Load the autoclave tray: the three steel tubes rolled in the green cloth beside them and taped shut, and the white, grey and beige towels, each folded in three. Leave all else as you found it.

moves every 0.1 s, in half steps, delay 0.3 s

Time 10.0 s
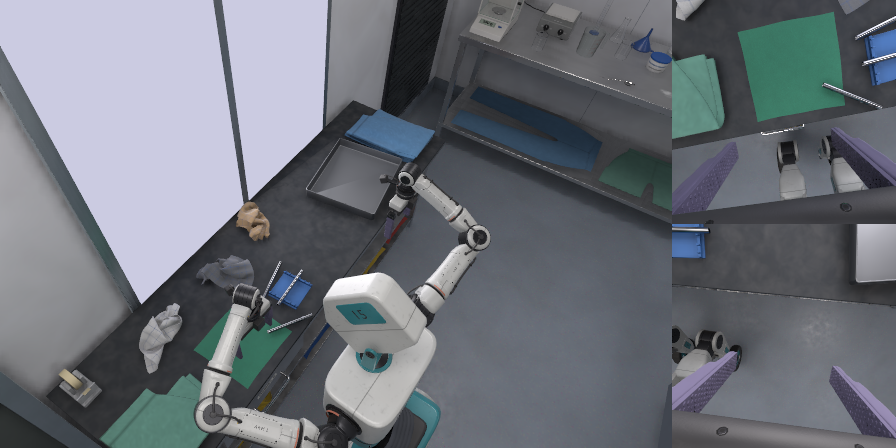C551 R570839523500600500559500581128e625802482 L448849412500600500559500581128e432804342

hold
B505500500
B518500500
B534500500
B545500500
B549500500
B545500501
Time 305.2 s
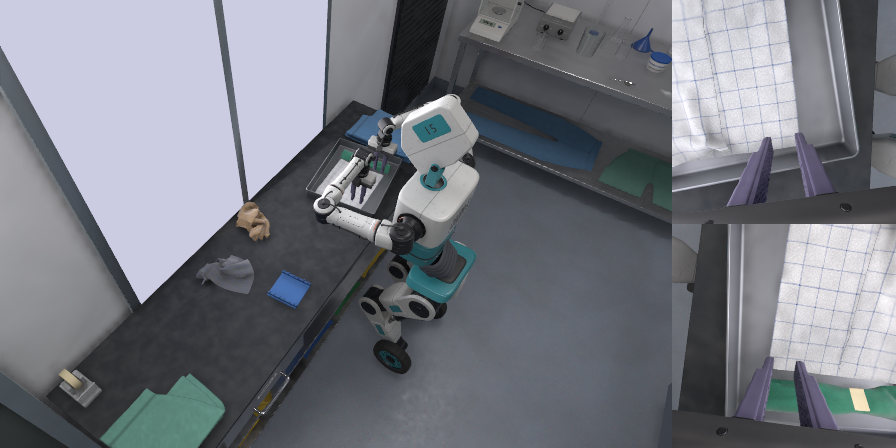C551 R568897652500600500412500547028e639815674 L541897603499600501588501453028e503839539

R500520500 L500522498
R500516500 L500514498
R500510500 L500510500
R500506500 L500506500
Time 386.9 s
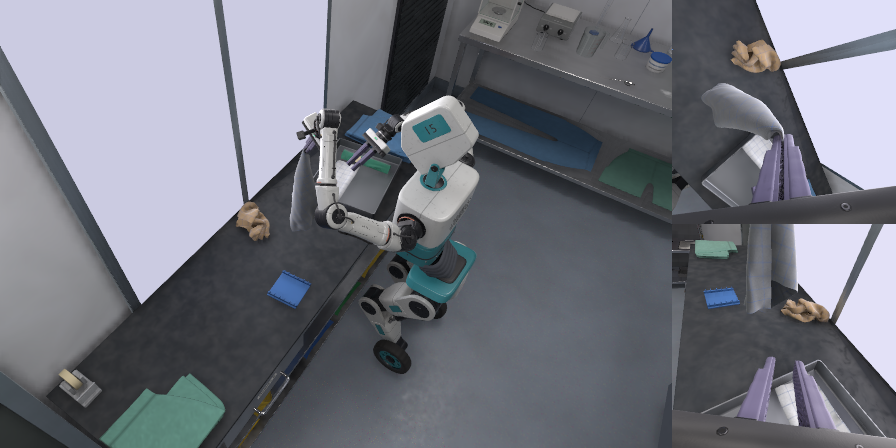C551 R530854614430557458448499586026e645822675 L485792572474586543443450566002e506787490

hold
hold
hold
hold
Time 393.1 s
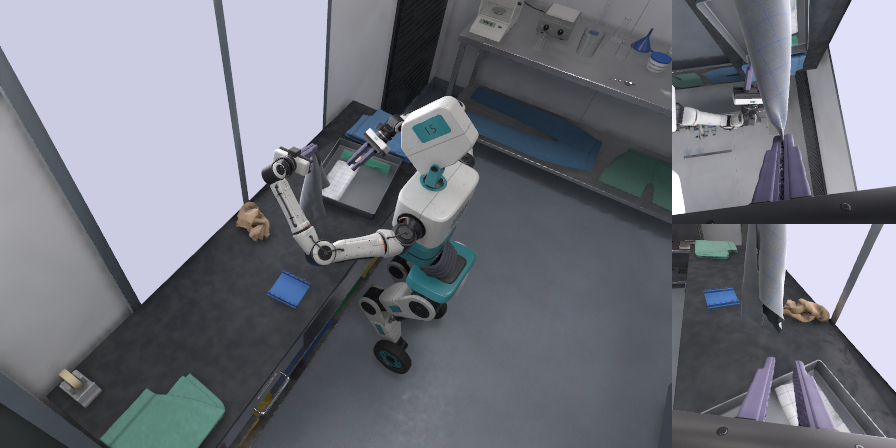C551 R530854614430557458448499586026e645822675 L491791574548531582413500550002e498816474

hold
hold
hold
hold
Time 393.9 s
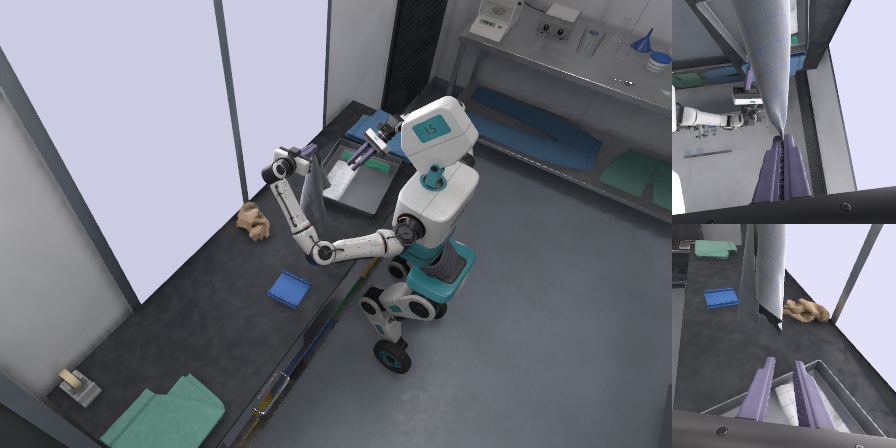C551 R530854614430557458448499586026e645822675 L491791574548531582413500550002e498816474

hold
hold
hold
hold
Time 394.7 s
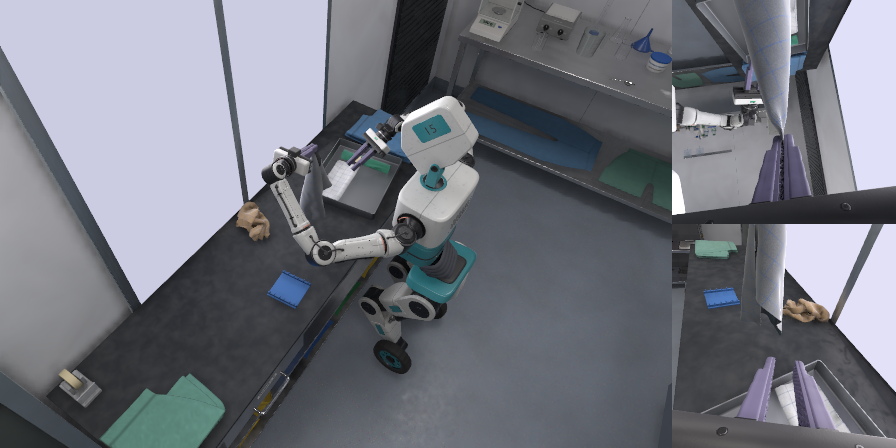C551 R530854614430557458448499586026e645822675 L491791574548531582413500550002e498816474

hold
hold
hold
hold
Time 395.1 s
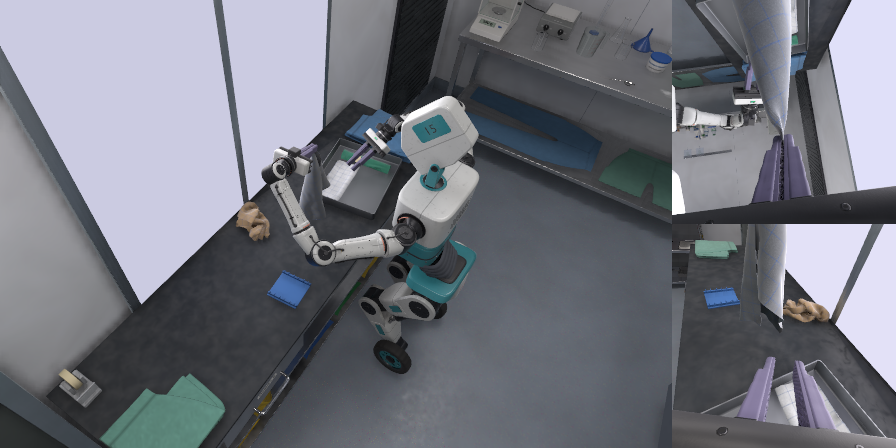C551 R530854614430557458448499586026e645822675 L491791574548531582413500550002e498816474

hold
L500500500501504504500
L500498500504506511500
L500496500506508515500
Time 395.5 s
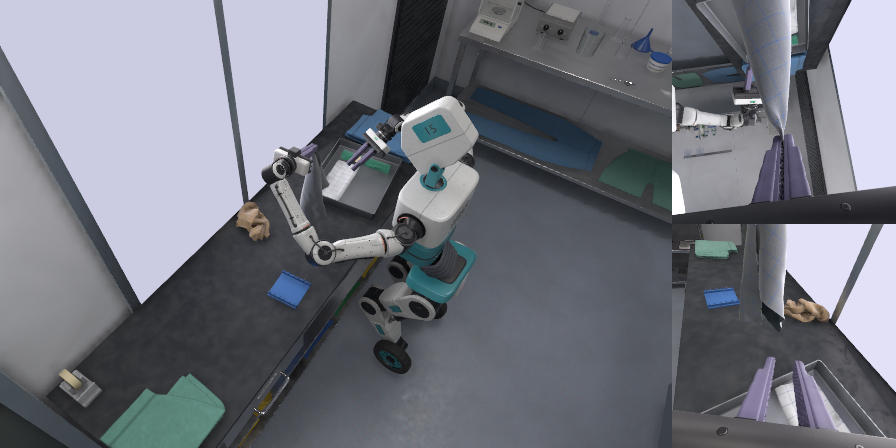C551 R530854614430557458448499586026e645822675 L491791574548531582413500550002e498816474

L500494498505510517500
L500496498507510519500
L500496498506510521500
L498494498508512524500
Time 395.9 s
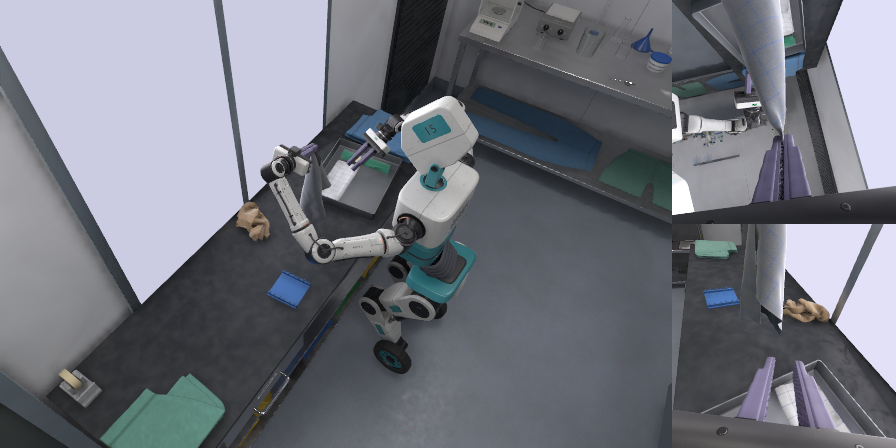C551 R530854614430557458448499586026e645822675 L491790573549532581417491554002e498816475

L500494500508514524500
L498494500508514526500
L498494498508514526500
L498492498509514528500
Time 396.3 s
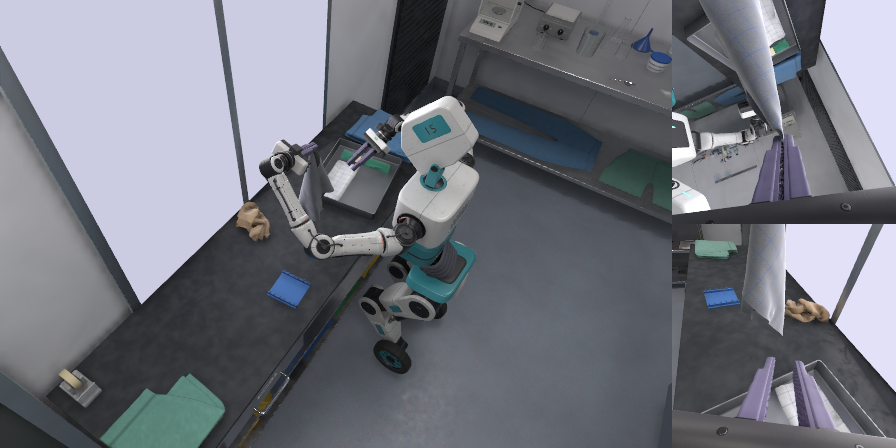C551 R530854614430557458448499586026e645822675 L491789573550537578424474560002e497814479

L498492498509514528500
L498494498509514530500
L498494498509516530500
L498492498509516530500
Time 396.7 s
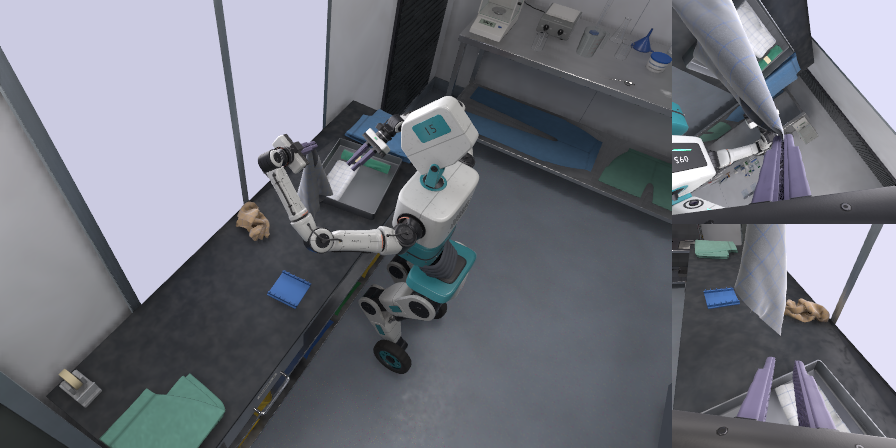C551 R530854614430557458448499586026e645822675 L491787572550542575438456566002e496811483

L498494500509516530500e504478515
L496494499511518530500
L496492497511516532500
L496492497511516532500
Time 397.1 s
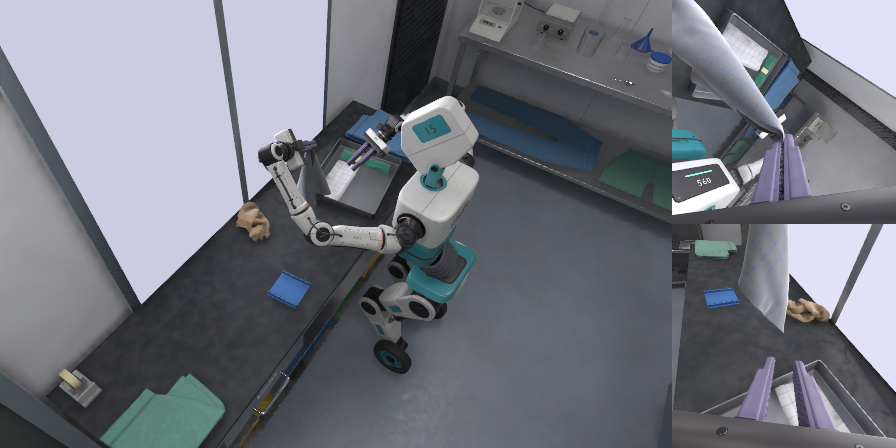C551 R530854614430557458448499586026e645822675 L490786572549548572458440568002e496807488

L498492500511516532500
L496492499509516530500
L496492499509516530500
L496492499509516530500
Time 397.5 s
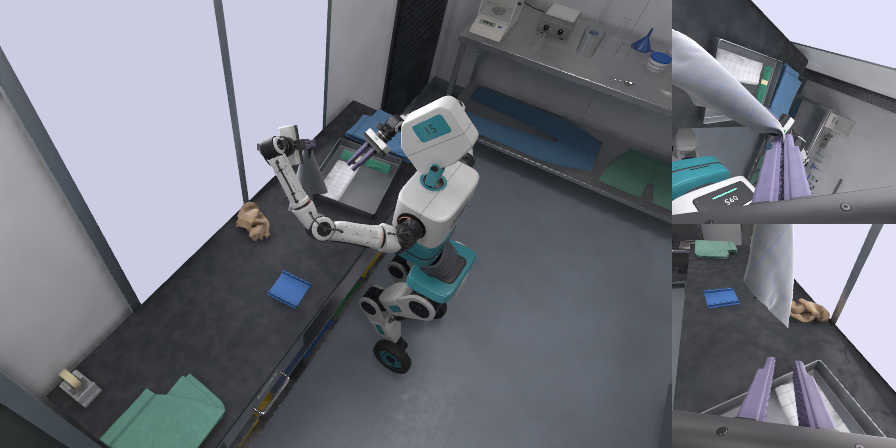C551 R530854614430557458448499586026e645822675 L489784572546554570483428567002e497803491

L496494497509516530500
L496492497509516530500
L496492499509514528500
L496494499510514526500
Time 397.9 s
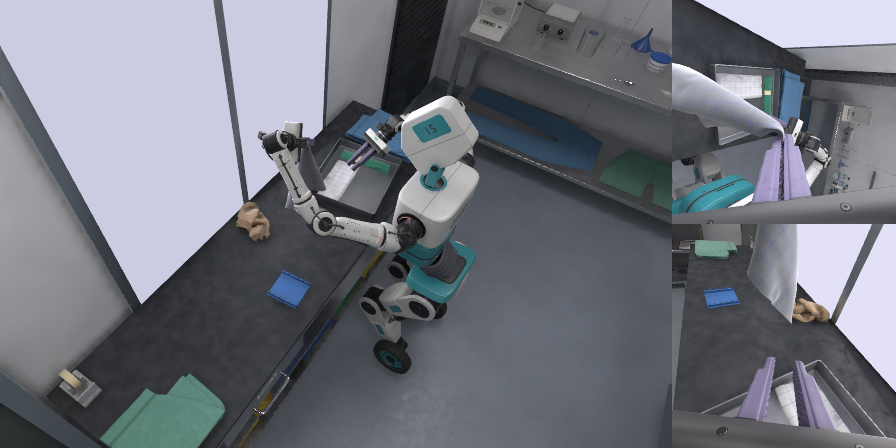C551 R530854614430557458448499586026e645822675 L489783571541560569509422562002e498800494

L498494500510514526500
L496492499508514526500
L498492500508512524500
L498494502506512521500e507490495
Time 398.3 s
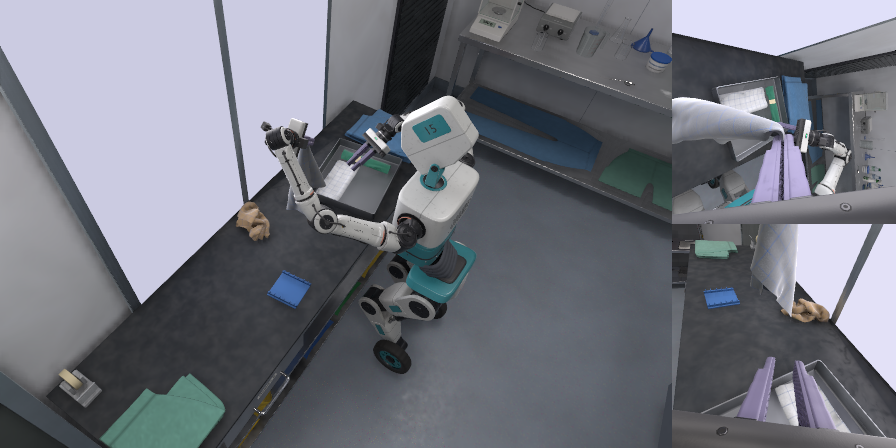C551 R530854614430557458448499586026e645822675 L488781571536563569532423555002e499798495

L496494499506512521500
L496494499507510519500
L498494500507508517500
L498496500506508515500
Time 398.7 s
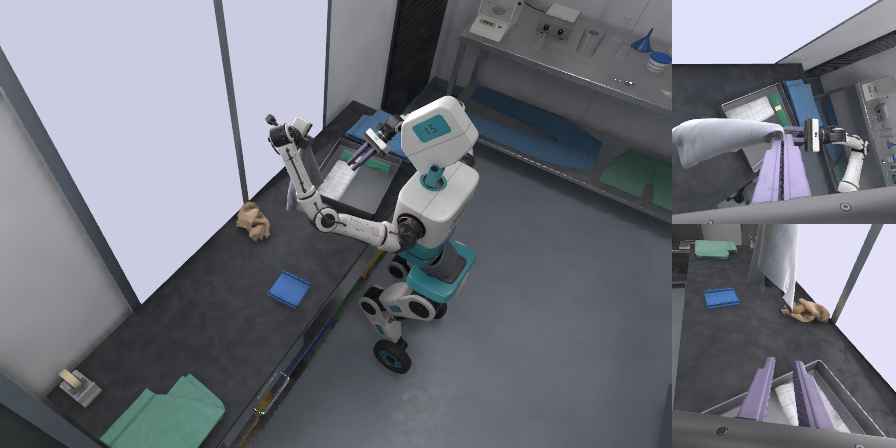C551 R530854614430557458448499586026e645822675 L487780571531566569550427547002e500796495

L498496500504508513500
L498498500502506511500
L498498500503504509500
hold
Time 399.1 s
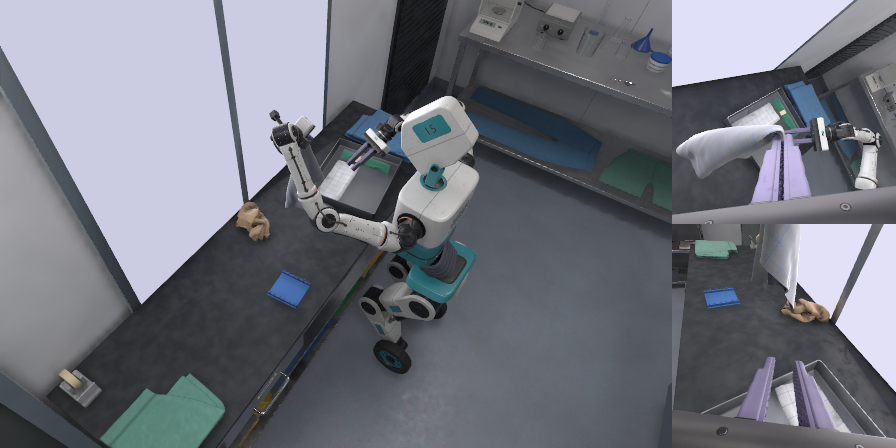C551 R530854614430557458448499586026e645822675 L487779571527566570562433540002e500795494

hold
hold
hold
hold
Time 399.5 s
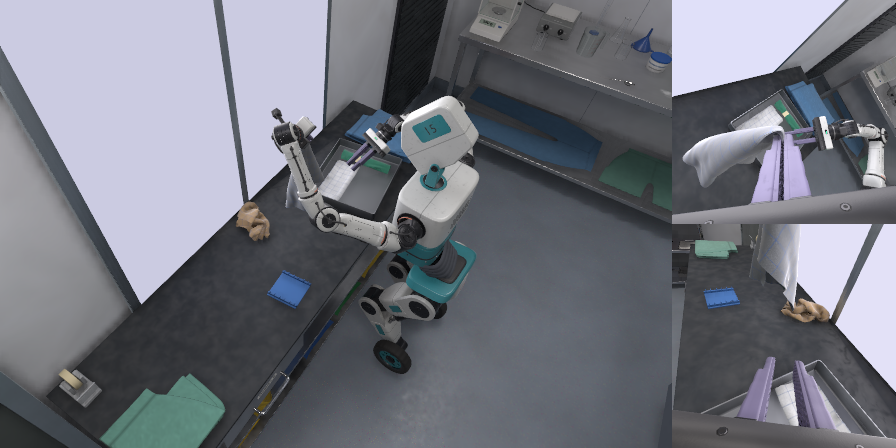C551 R530854614430557458448499586026e645822675 L486778571526567570566435537002e501795494

hold
hold
hold
hold
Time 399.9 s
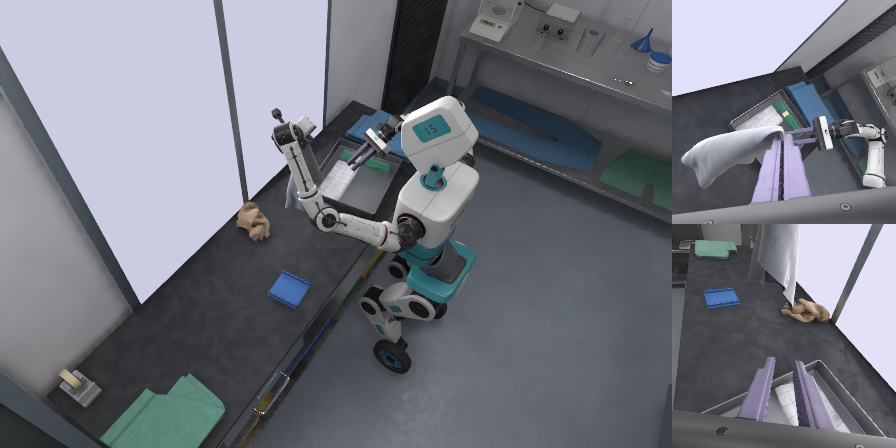C551 R530854614430557458448499586026e645822675 L486778571526567570566435537002e501795494

hold
hold
hold
hold
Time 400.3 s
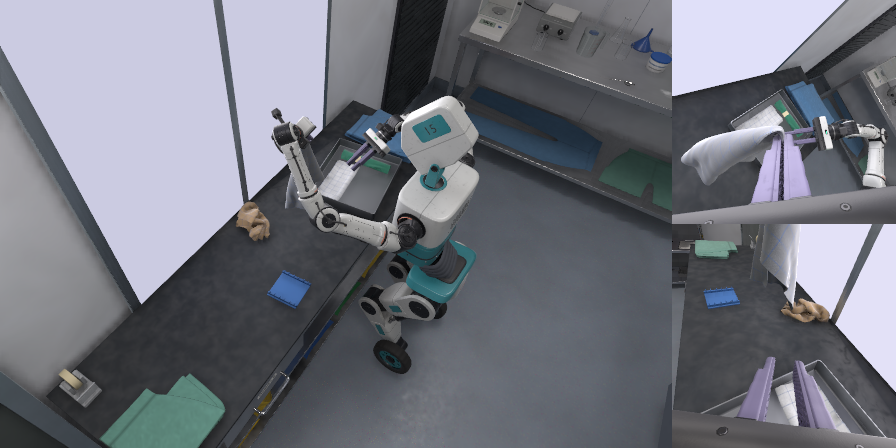C551 R530854614430557458448499586026e645822675 L486778571526567570566435538002e501795494

hold
hold
hold
hold
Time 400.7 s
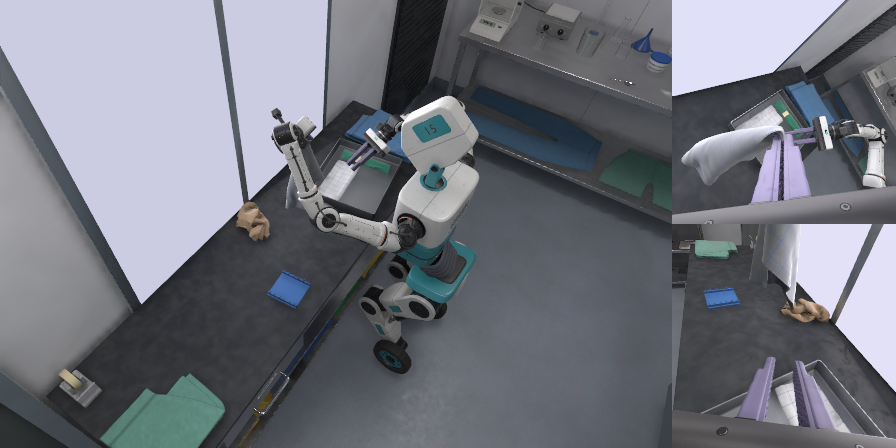C551 R530854614430557458448499586026e645822675 L486778571526567570566435538002e501795494

hold
hold
hold
hold
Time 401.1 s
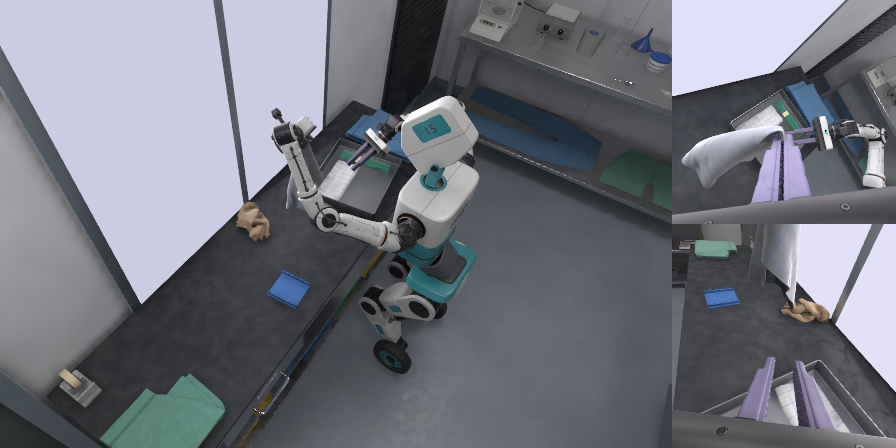C551 R530854614430557458448499586026e645822675 L486778571526567570566435538002e501795494

hold
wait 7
R493500493497498504500
R484500485492496509503
R477502478490492510500
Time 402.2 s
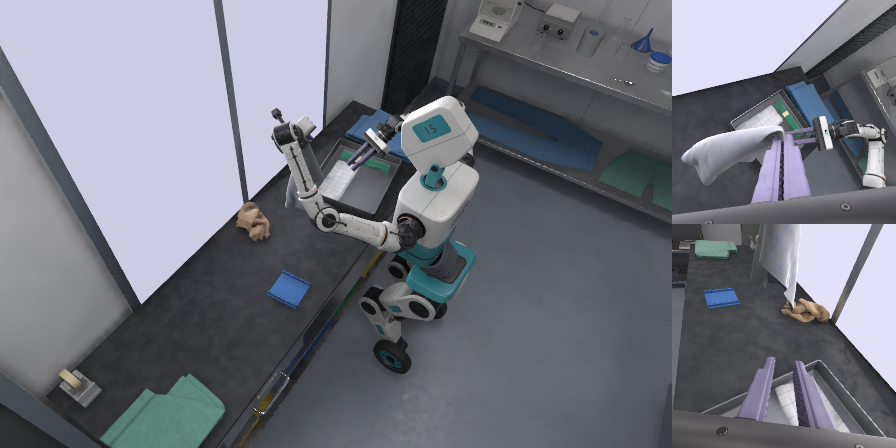C551 R530854614430557458448499586026e645822675 L486778571526567570566435538002e501795494

R474500475490492512500
R470500473489490514500
R469500468487490514500
R467502468487490514500
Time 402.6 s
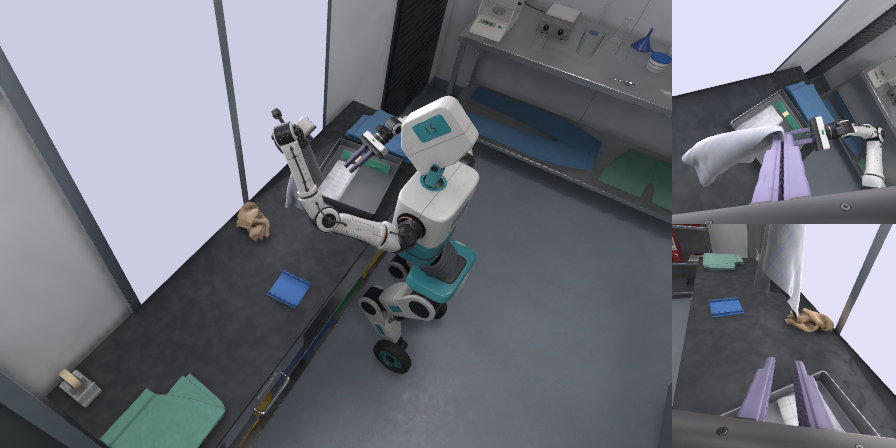C551 R526855610428551452445501583026e643824675 L486778571526567570566435538002e501795494

R468500464487488516500
R466500464485486518500
R465502466485488518503
R465502466485488518500
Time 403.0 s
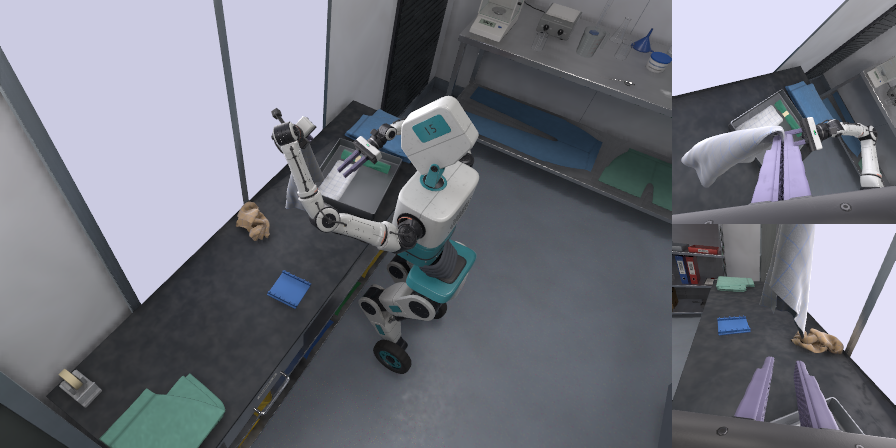C551 R519855603428538442438502579029e636831675 L486778571526567570566435538002e501795494

R465500466485488518504e461568479
R467500466485488516500e462566475
R469500468487490516500
R472500471487490516500
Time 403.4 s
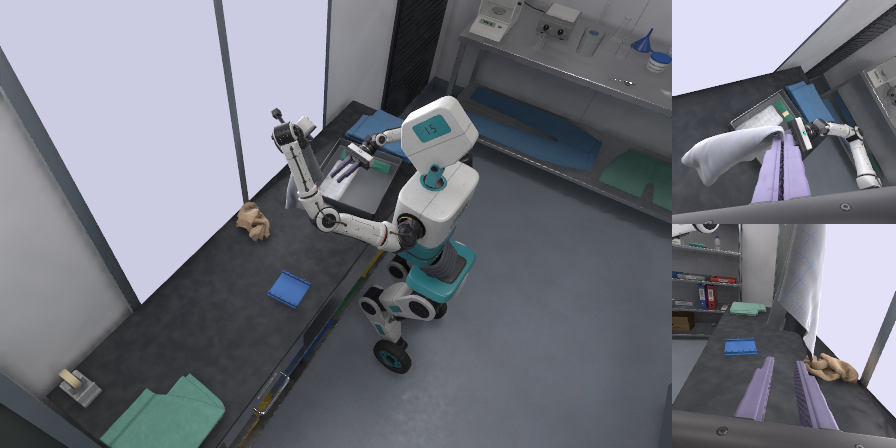C551 R512855595431522431430503571029e628845672 L486778571526567570566435538002e501795494

R474500473487492514500
R478500476490492510500
R479500480492492511503
R484500485492494509500
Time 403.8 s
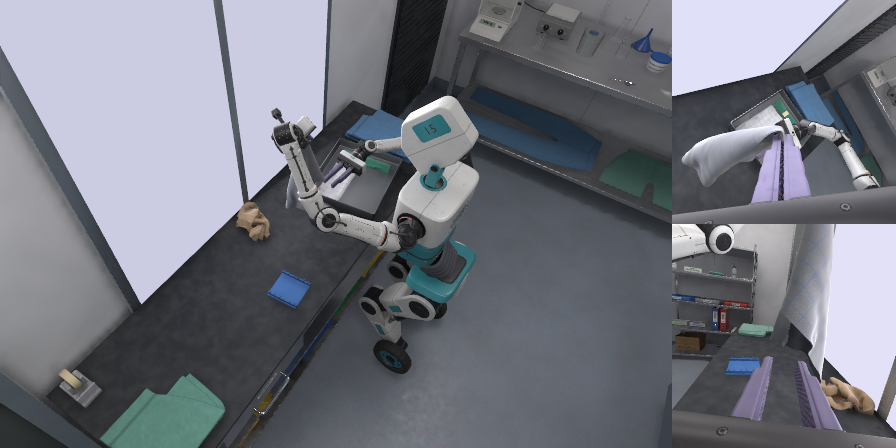C551 R505855588435507424424502565033e620860666 L486778571526567570566435538002e501795494

R490502488495498505500
R493500493497500504500
hold
R500500500
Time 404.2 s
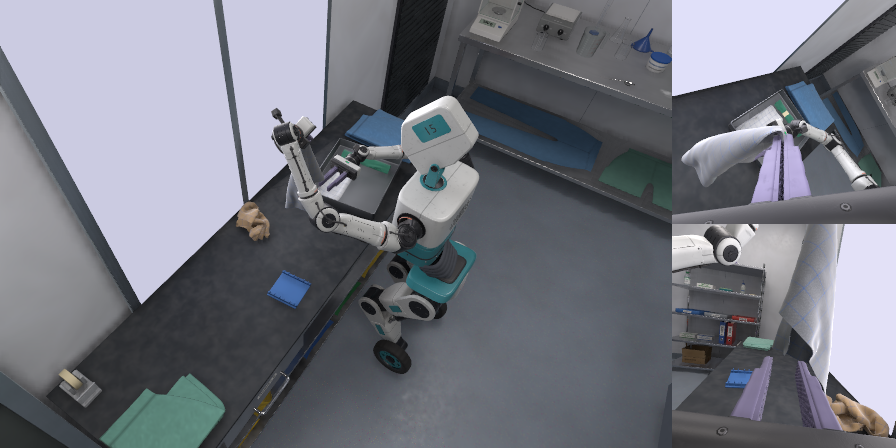C551 R502855585439498421421500561033e614869658 L486778571526567570566435538002e501795494

hold
hold
hold
R491500490500498500500
R485498481498498502497
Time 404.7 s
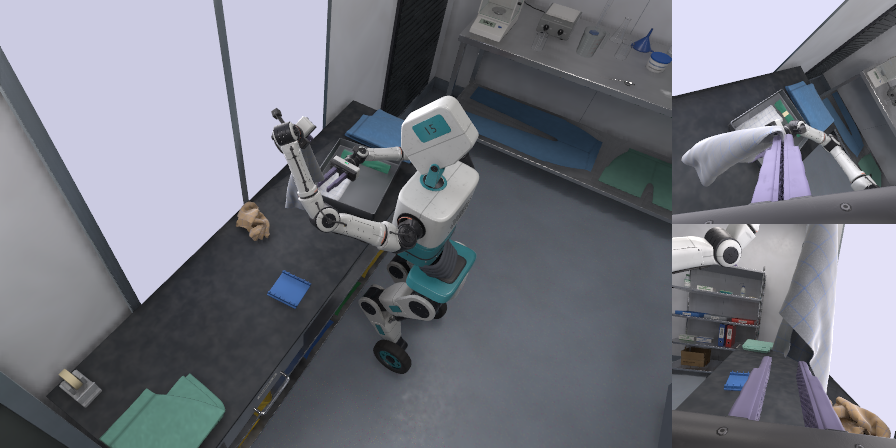C551 R501855584439496421421500561036e613871657 L486778571526567570566435537002e501795494

R478498472
R475498469498500502500
R471496467498498502500e465502478
R470498464496498501497e464502476
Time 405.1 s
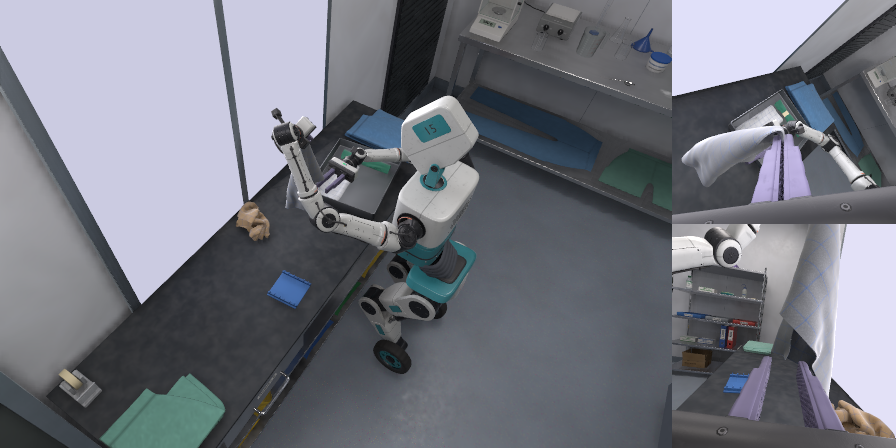C551 R499855581440495420420500560036e611871656 L486778571526567570566435538002e501795494

R470496464495498503500e466502474
R471496467e468504472
R475498469498500502500e472504475
R478498474498500502496
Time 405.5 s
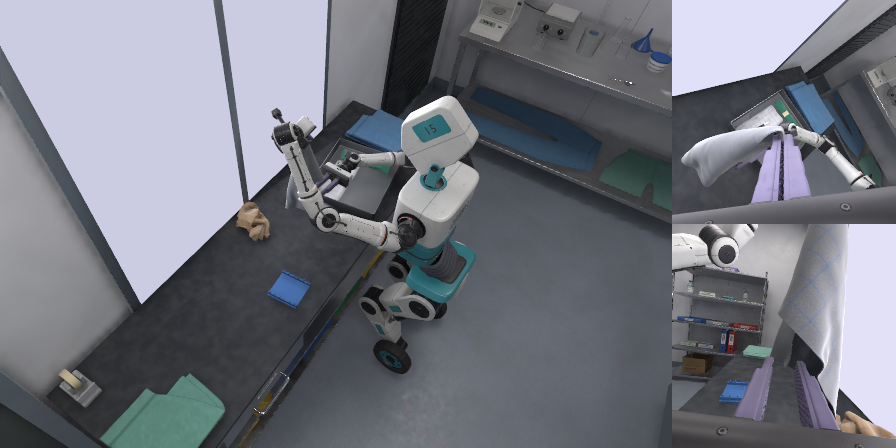C551 R492854573441492419419500559030e604872650 L486778571526567570566435538002e501795494

R483498481
R490498488
R495500495500500500500
hold
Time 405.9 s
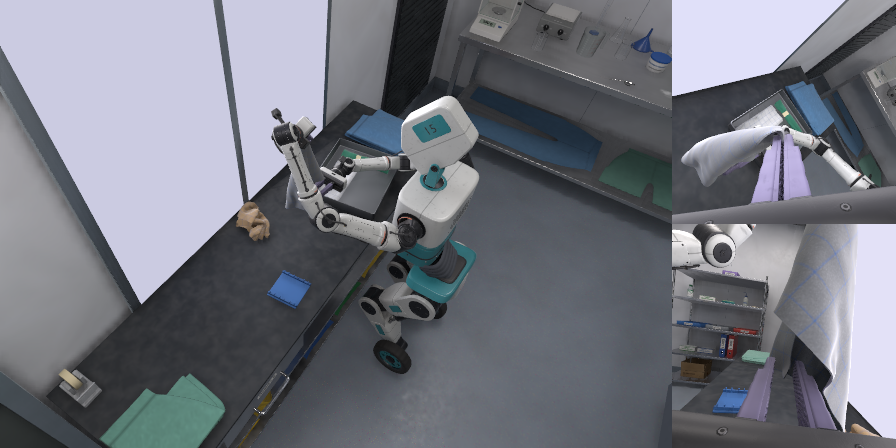C551 R487853567442490419419500558026e598873645 L486778571526567570566435538002e501795494

hold
R502500500500500500494
hold
hold
hold
